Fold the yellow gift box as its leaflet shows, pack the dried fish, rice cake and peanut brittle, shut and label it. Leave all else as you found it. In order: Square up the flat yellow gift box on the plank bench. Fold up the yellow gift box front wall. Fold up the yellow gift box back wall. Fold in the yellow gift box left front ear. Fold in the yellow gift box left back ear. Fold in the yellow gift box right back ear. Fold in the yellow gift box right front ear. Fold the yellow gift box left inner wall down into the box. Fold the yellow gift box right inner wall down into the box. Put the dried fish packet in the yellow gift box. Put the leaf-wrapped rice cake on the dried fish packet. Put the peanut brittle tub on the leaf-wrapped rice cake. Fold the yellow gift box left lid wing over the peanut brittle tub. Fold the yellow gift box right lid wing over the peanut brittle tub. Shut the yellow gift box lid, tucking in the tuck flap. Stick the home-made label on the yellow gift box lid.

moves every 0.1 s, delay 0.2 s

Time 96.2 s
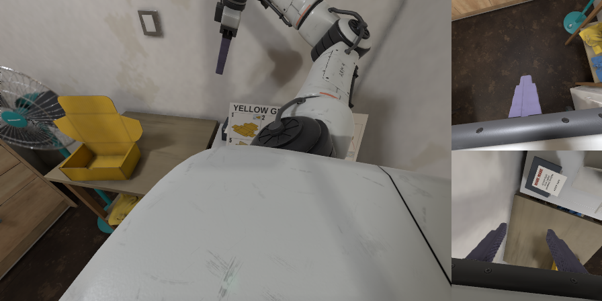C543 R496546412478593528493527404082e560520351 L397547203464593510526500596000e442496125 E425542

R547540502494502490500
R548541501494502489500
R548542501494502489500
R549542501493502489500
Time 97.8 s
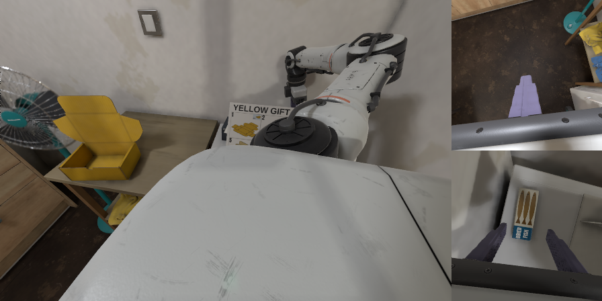C543 R583605413527596499492501400082e575524341 L397547203464593510526500596000e442496125 E425542

R507503500500500499500
hold
hold
hold
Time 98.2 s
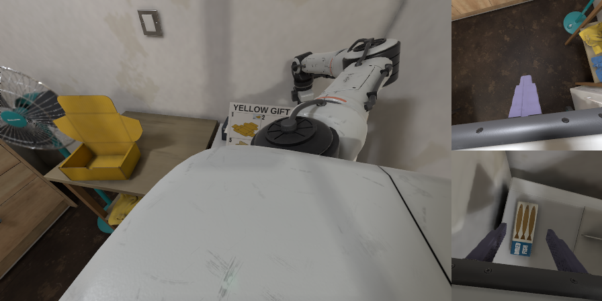C543 R590608413529596498492500400082e574526342 L397547203464593510526500596000e442496125 E425542

hold
hold
R499500501
hold
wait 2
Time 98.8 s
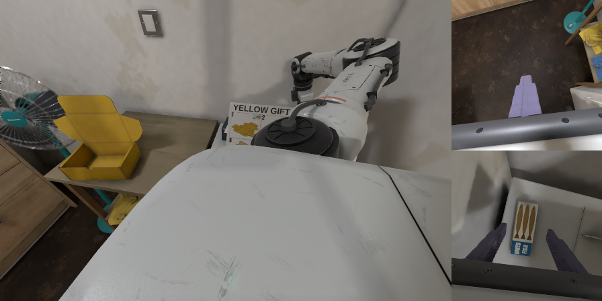C543 R590608414529596498492500400082e574526342 L397547203464593510526500596000e442496125 E425542

hold
Re494489504
Re490482505
Re489483506
Re489485505
Re488485505
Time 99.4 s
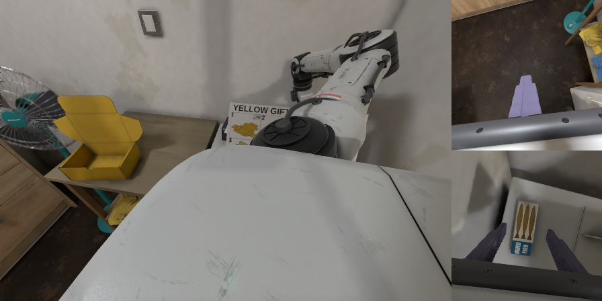C543 R590609414529596498492500400082e572523343 L397547203464593510526500596000e442496125 E425542

Re487487506
Re487488506
Re486489506
Re486490506
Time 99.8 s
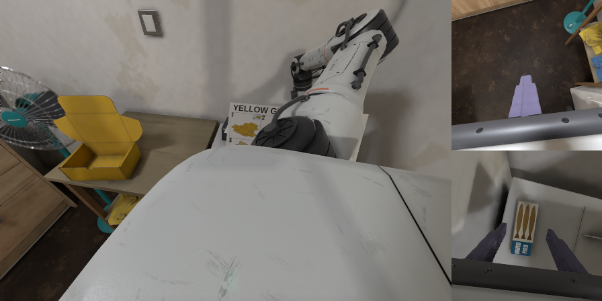C543 R590609414529596498492500400082e567516345 L397547203464593510526500596000e442496125 E425542

hold
hold
R500500500
hold
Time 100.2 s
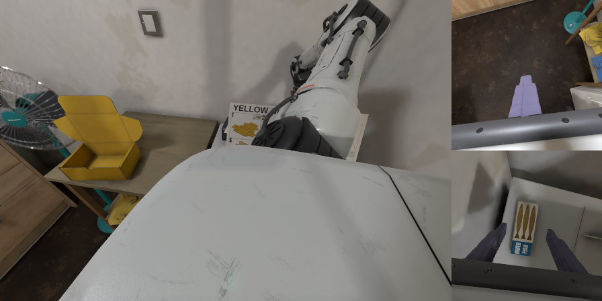C543 R590609414530596498492500400082e562512347 L397547203464593510526500596000e442496125 E425542

hold
R500518502500501500500
R500536504
R500544504500501500500
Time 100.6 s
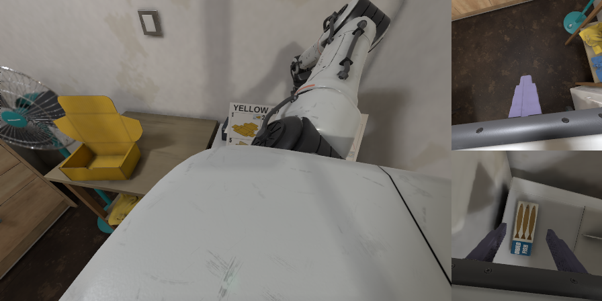C543 R590609414529596498491501400082e562513347 L397547203464593510526500596000e442496125 E425542

R501540502500501500497
R500528501
R500514501
R500505500
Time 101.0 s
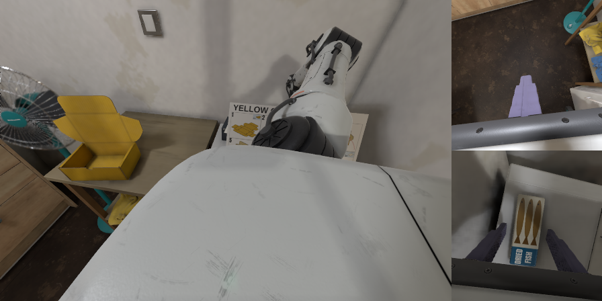C543 R590627415529596497490500401082e559524352 L397547203464593510526500596000e442496125 E425542

R500501500500500500497
hold
R500500500500500500497
hold
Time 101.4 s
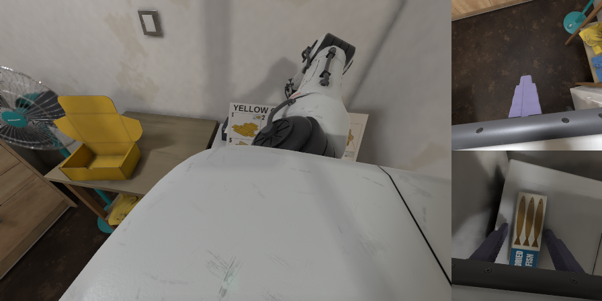C543 R590629415529596497490500401076e558526354 L397547203464593510526500596000e442496125 E425542

R500500500500500500497
hold
R500500500500500500497
hold
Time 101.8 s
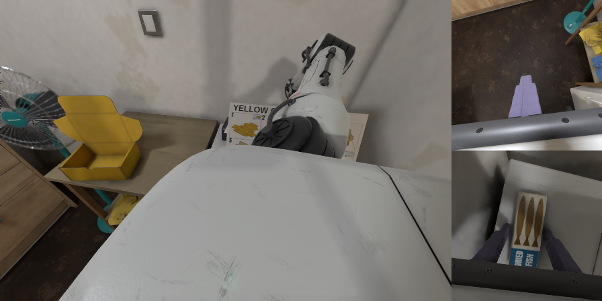C543 R590629415529596497490500401070e558526354 L397547203464593510526500596000e442496125 E425542

R500500500500500500497
hold
R500500500500500500497
hold
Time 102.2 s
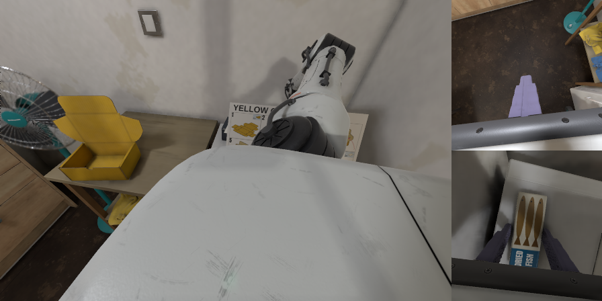C543 R590629415529596497490500401064e558526354 L397547203464593510526500596000e442496125 E425542

R500500500500500500497
hold
R500500500500500500497
hold
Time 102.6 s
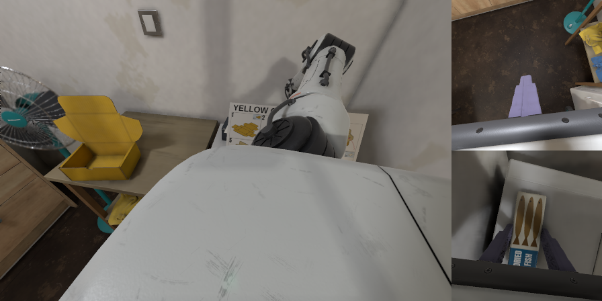C543 R590629415529596497490500401058e558526354 L397547203464593510526500596000e442496125 E425542

hold
hold
R498480498500500500497
R495459497500500500496
R492445497501500501508
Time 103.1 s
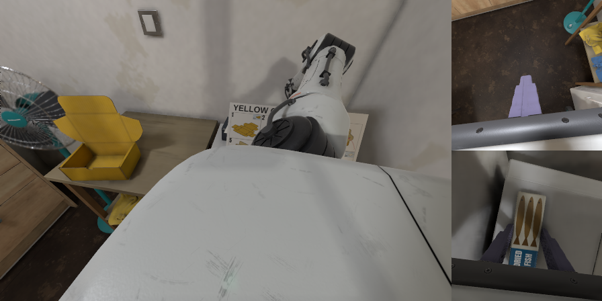C543 R590629415529596497490500401056e558526354 L397547203464593510526500596000e442496125 E425542

R486443497501499503500
R477443499503499505500
R469444500504499507500
R463444500505499510500
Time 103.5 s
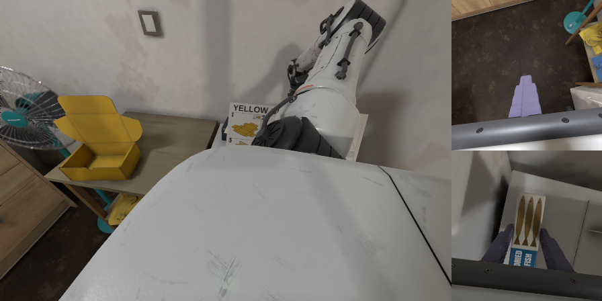C543 R586608414528596499491501400055e561511347 L397547203464593510526500596000e442496125 E425542

R459445499506498511500
R458447498506498511500
R458448496506498511500
R457450490506498511500
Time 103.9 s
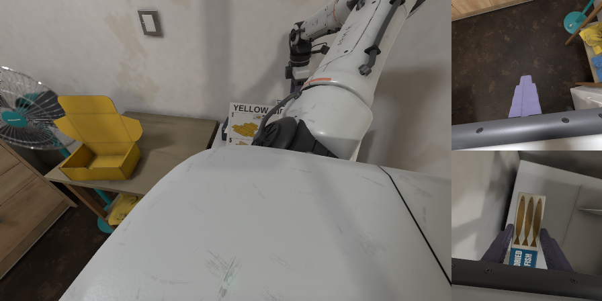C543 R571584414515599507492508401055e564497337 L397547203464593510526500596000e442496125 E425542

R458452483506498511500
R461458479505499510500e519495472
R465463478503499509500e533518480
R466464477503499508500e535530488
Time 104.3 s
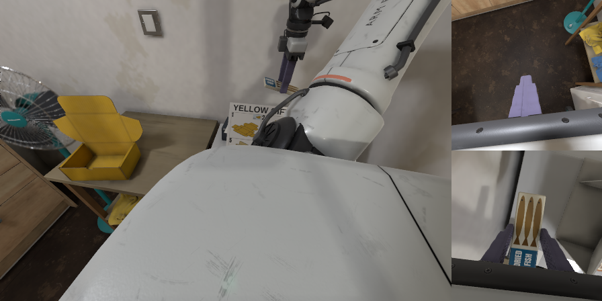C543 R553562409500599517494517402055e566487324 L397547203464593510526500596000e442496125 E425542

R463461475504498509500e529529492
R460457472505498509500e521527498
R458455471505498509500e514527507
R466464477504499508500e507522511
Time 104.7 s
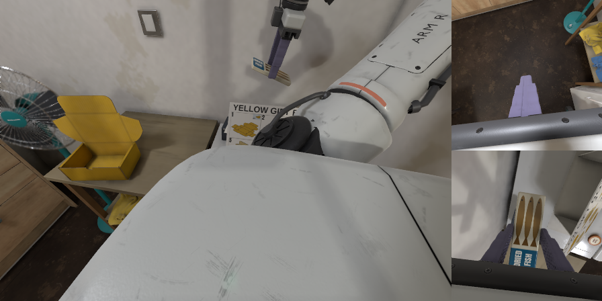C543 R537545399488597523494522403055e579495317 L397547203464593510526500596000e442496125 E425542

R483482489e503512508
hold
hold
R499501500
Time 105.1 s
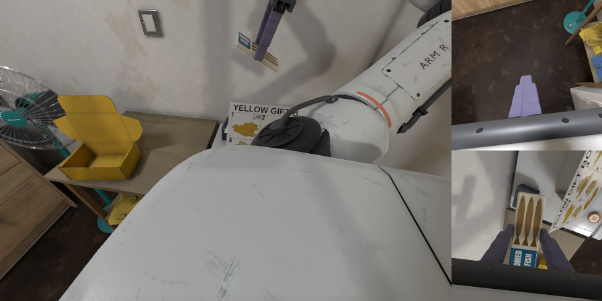C543 R524530390478593529492528404055e582503320 L397547203464593510526500596000e442496125 E425542

E507500
E529502
E561505
E593508
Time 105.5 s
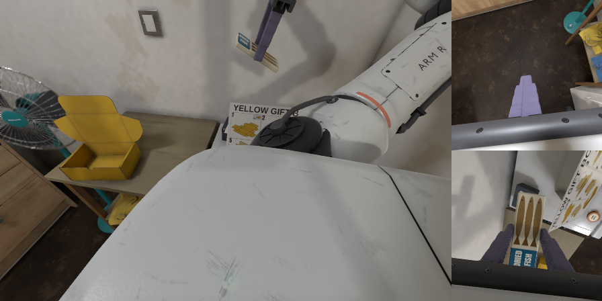C543 R525531389478593528492527404055e583504320 L397547203464593510527500596000e442496125 E426542

E614509
E618510
E603508
E571506
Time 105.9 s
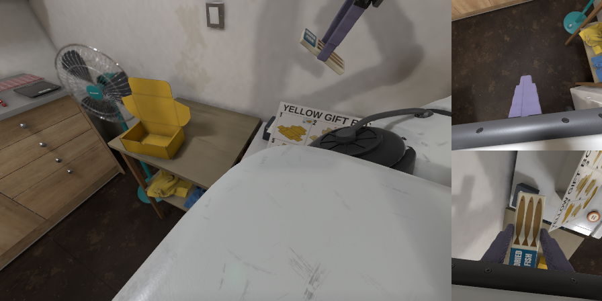C544 R576530373488593534461527412055e608503289 L394546239469593521557500582000e411495151 E445544

hold
hold
hold
hold
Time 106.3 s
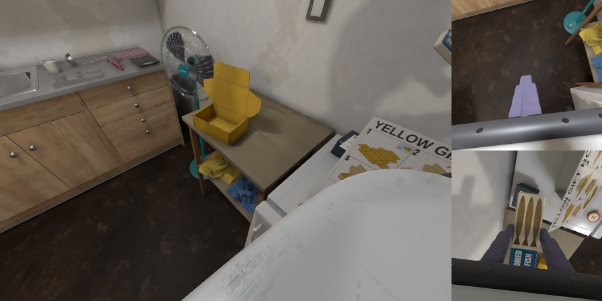C546 R622530338501593536432527432055e623503247 L405546277479593531582500557000e389495188 E466546

hold
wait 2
B502500506
B508500521
R499500501 L499500500 B514500538
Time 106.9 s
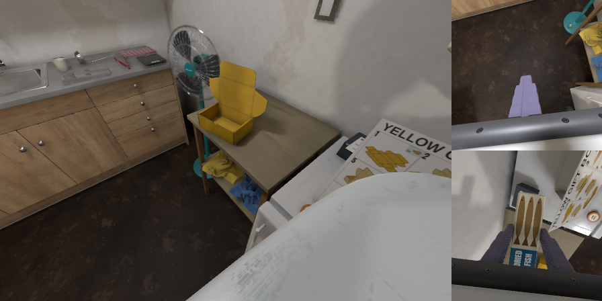C546 R624530336502593536431527433055e623503245 L406546279479593531583500555000e389495190 E467546

R497500503500500500500 B518501551
L498501500 B519501554
B517501547
B512500531
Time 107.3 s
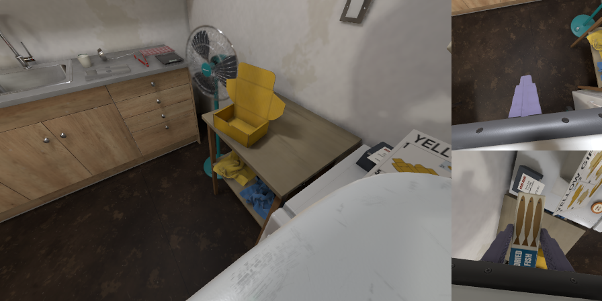C546 R624530336502593536431527433055e623503245 L406546279479593531583500555000e389495190 E467546

B506500512
R503500498 L502499500 B505500500
B510500496
B519500495
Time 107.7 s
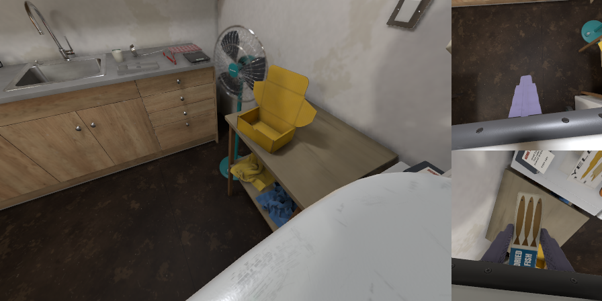C546 R624530336502593536431527433055e623502245 L406546279480593531583500555000e389495190 E467546

B528500493
R498500502 B536500491
L500501501 B542500490
B548500489
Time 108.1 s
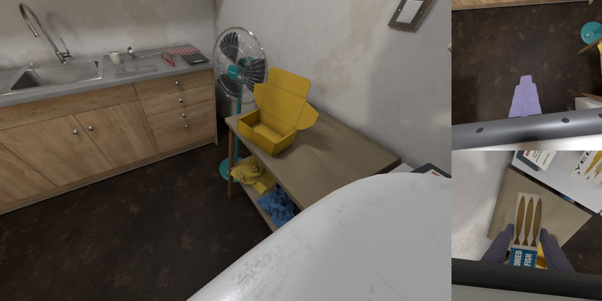C546 R624530336501593537431527433055e623503245 L406546279479593531583500555000e389495190 E467546

B554499487
B559499486
B563499485
B566499484
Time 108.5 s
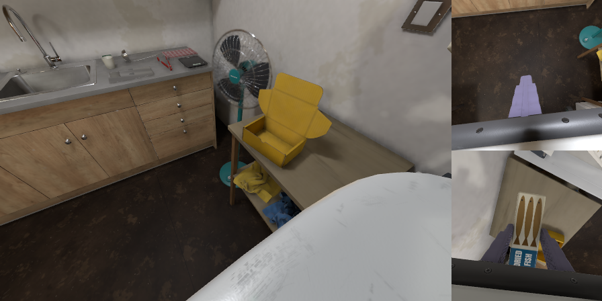C546 R624530336501593537431527433055e623503245 L406546279479593531583500555000e389495191 E467546

B568499484
B570499484
B571499483
B570499483
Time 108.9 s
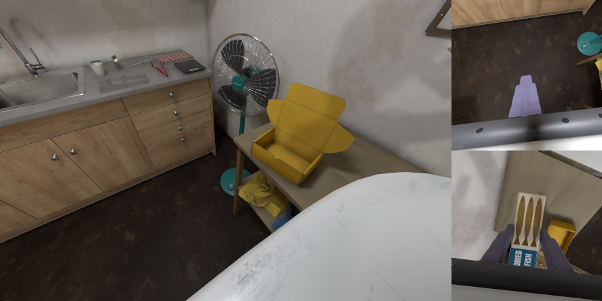C546 R624530336502593536431527433055e623503245 L406546279479593531583500555000e389495190 E467546

B569499483
B567499484
B565499484
B561499485
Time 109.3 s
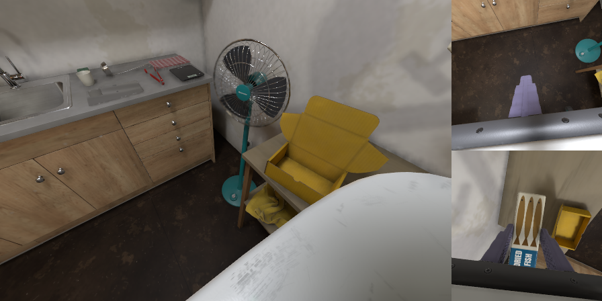C546 R624530336502593536431527433055e623503245 L406546279479593531583500555000e389495190 E467546

B556499487
B551499488
B545500489
B539500491
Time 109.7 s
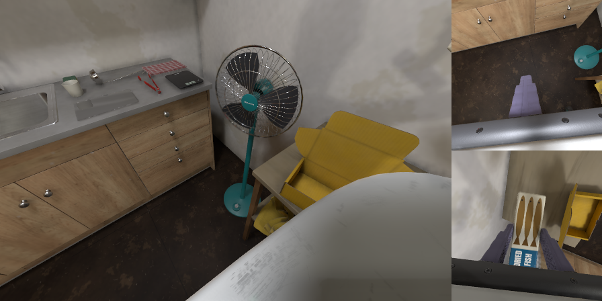C546 R624530336502593536431527433055e623503245 L406546279479593531583500555000e389495190 E467546

B532500493
B524500494
B516500496
B508500498
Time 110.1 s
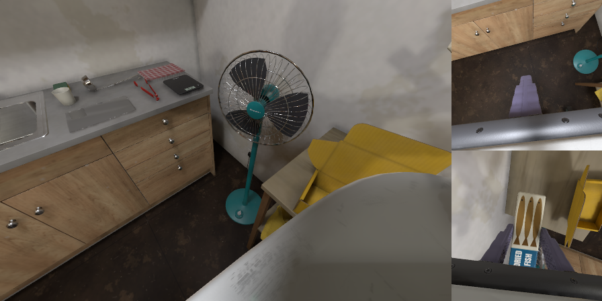C546 R624530336502593536431527433055e623503245 L406546279479593531583500555000e389495190 E467546

B502500497
B500500492
B500500484
B501500475
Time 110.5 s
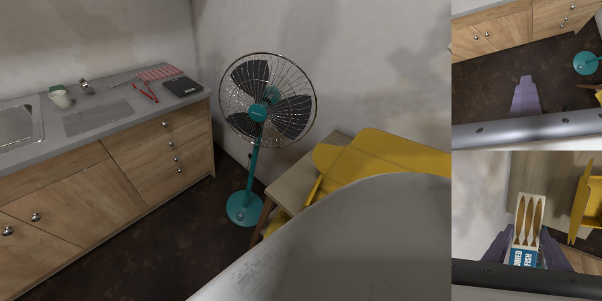C546 R624530336502593536431527433055e623503245 L406546279479593531583500555000e389495190 E467546

R501500500 L500500501 B501500466
R501500499 B501500458
B501500450
B502500443
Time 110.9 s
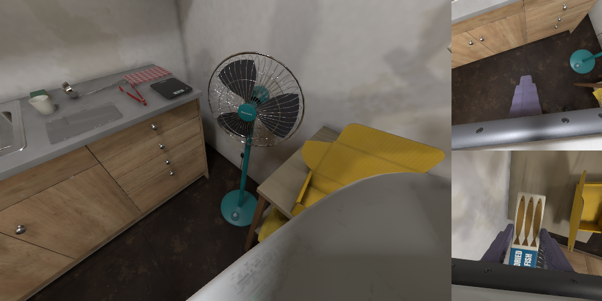C546 R624530336502593536431527433055e623503245 L406546279479593531583500555000e389495190 E467546

L500500501 B502500438
R501500499 B501500433
B501500428
R501499499 B501500424
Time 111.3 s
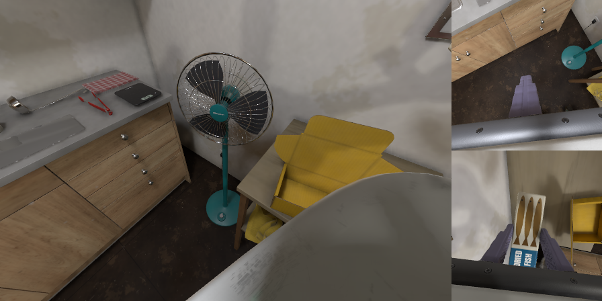C546 R624530336501593536431527433055e623503245 L406546279479593531583500555000e389495191 E467546

B502499421
L500500501 B502499419
B502500418
L501500500 B501500419
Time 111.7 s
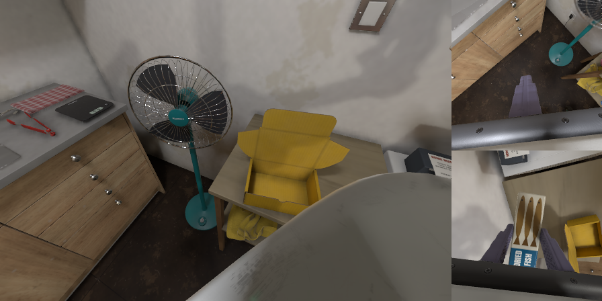C546 R625530335501593536431527433055e623503245 L406546279479593531583500555000e389494191 E467546

B501500420
B501500421
B501500424
B501500428
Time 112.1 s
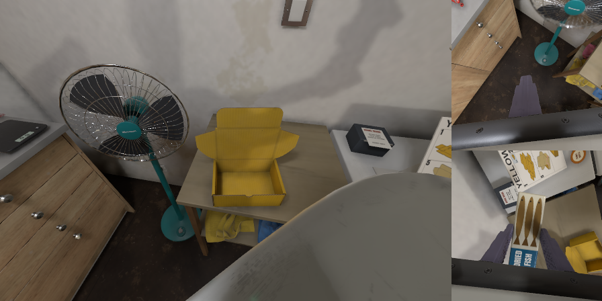C546 R625530335501593536431527433055e623503245 L406546279479593531583500555000e389494191 E467546

B502500433
L499500499 B502500439
B501500445
B500500452
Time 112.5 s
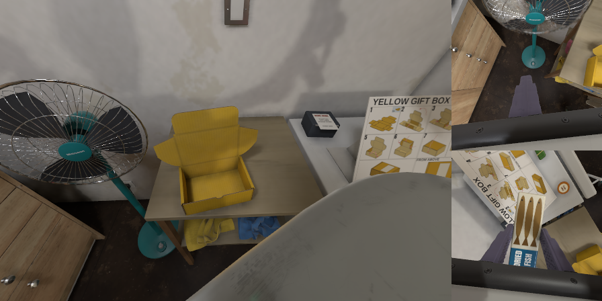C546 R625530335501593537431527433055e623503245 L406546279479593531583500555000e389494191 E467546

R500500500 B500500459
B501500467
R499500501 B501500475
L499500500 B501500484
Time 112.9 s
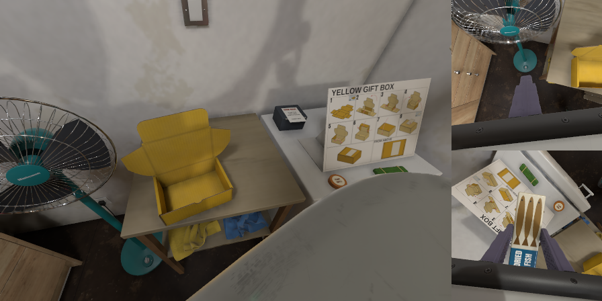C546 R625530335501593537431527433055e623503245 L406546279479593531583500555000e389495191 E467546

R498499500 L499500498
R499499500
hold
R500500500
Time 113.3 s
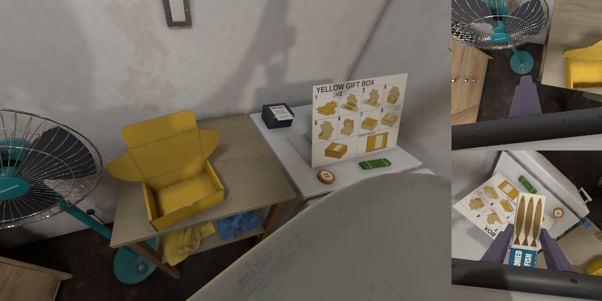C546 R624530336501593536431527433055e623503245 L406546279479593531583500555000e389495190 E467546

hold
R500500500
L500500500
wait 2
R500500500
R499502501
R496507504499499500500
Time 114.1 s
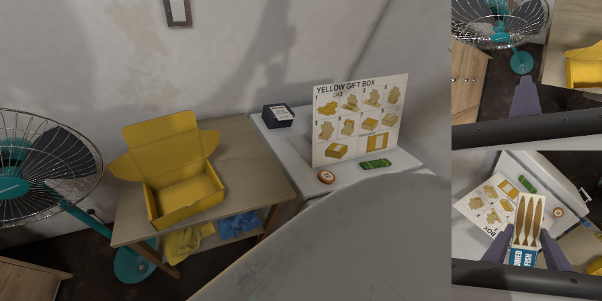C546 R624530336502593536431527433055e623503245 L406546279479593531583500555000e389495190 E467546

R492513507499498499500
R488520510498497499500e506510509
R483524513498495499500e509515514
R478528515498494499500e508514518
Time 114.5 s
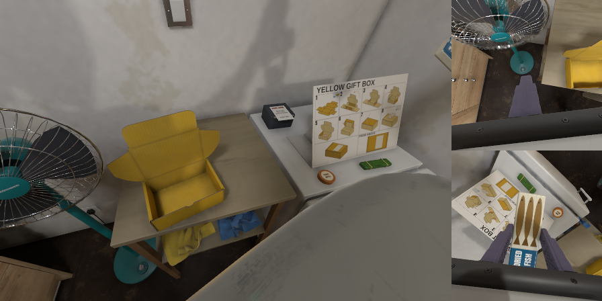C546 R622534338502594535433527431055e624503246 L406546279479593531583500555000e389495190 E467546

R473529516497494499500e507513521
R468529516497493499500e507514526
R464527516497493499500e506515530
R463525514497493499500e505517532
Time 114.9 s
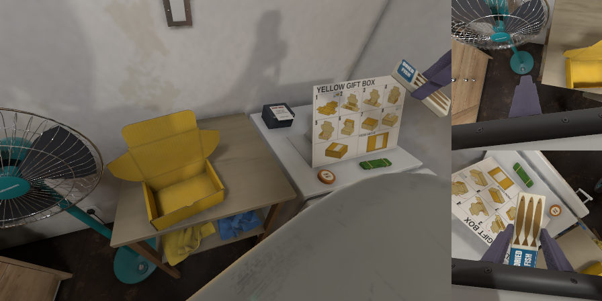C546 R611546344500595531439525424055e627509254 L406546279479593531583500555000e389495190 E467546

R462521512497492499500e503519535
R461518511498492498500e501521536
R461516509498492498500e497522540
R460514508497492499500e494523542
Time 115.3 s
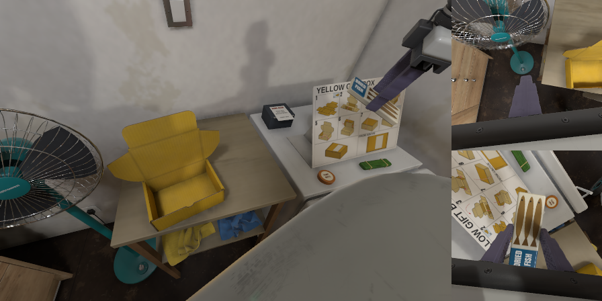C546 R595557350499596527449523417055e629517268 L406546279479593531583500555000e389495190 E467546

R459512506497492499500e490524544
R458511504498492498500e486525545
R455509503498491498500e481521546
R451507501497490498500e475515546
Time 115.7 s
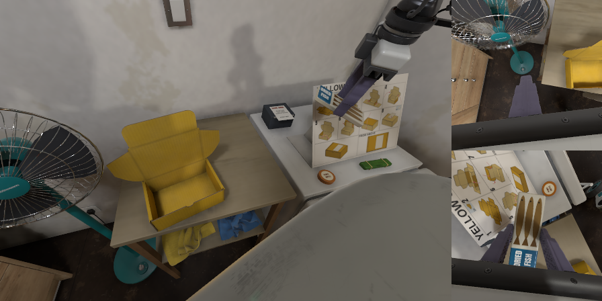C546 R577563353499597523460521411055e626527286 L406546279479593531583500555000e389495190 E467546

R447506498497490497500e470511546
R444504494497489497500e465505545 Le500500499
R440501490497487497500e461495542 Le500500499
R439498487497486496500e457486538
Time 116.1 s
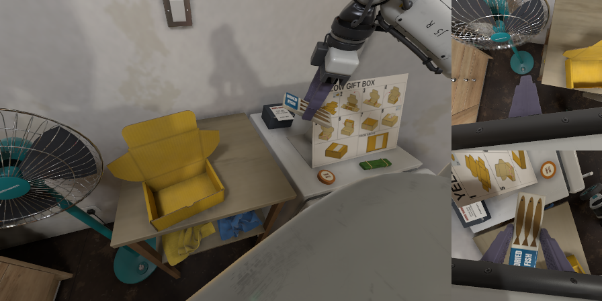C546 R555566353500598519474518405055e616534306 L406546279479593531583500555000e389495190 E467546

R440497482497486496500e457480532
R442496478497486496500e456475526
R446495474497486496500e456471520
R450495471497487496500e457471515
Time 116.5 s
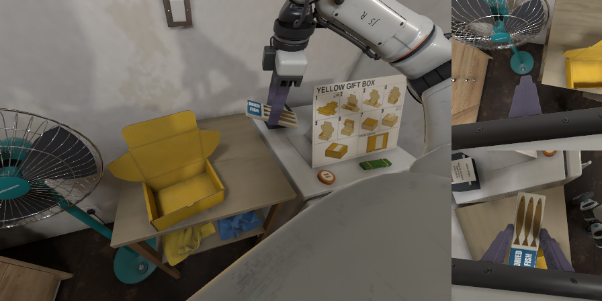C546 R529565346503599515496515401055e597529323 L406546279479593531583500555000e389494190 E467546

R455495469498487496500e458469509
R460496468498488496500e460468504
R465497468498489496500e462468499
R470499467498489496500e464471496
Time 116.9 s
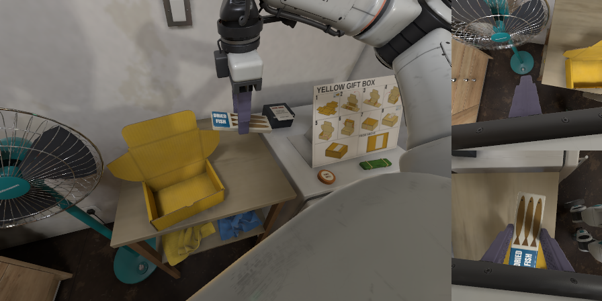C546 R508563333509599513517511402055e578516330 L406546279479593531583500555000e389495190 E467546

R475500468498490495500e465471492
R480501470499491495500e469473490
R485502472499492496500e473476488
R489504474499493496500e477478487
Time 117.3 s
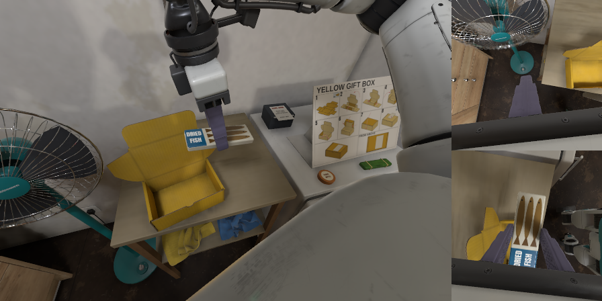C546 R496563319515598512532507406055e561503328 L406546279479593531583500555000e389495190 E467546

R493505477499494495500e479479486
R497506481499495495500e482482486
R500505485499496496500e487484487
R503504489499497496500e491487489
